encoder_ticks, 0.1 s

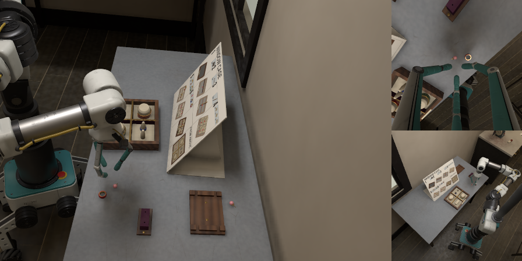R joints 100 120 -88 125 -89 96 13, 233 -493 898, 0 1 -100, -99 14 0, 29, tips 0 -21 199, 19 11 200, -18 10 199. Torso joints 280. Base. Camera 124 -1174 1707, 36 64 -68, 92 -38 12
3183,3417,1045,3469,1039,3138,2195,29,0,-21,199,19,11,200,-18,10,199,280,0,0,2048

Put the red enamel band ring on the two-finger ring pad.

3181,3476,1018,3445,1015,3117,2112,29,0,-21,199,18,10,199,-18,10,199,281,0,0,2048
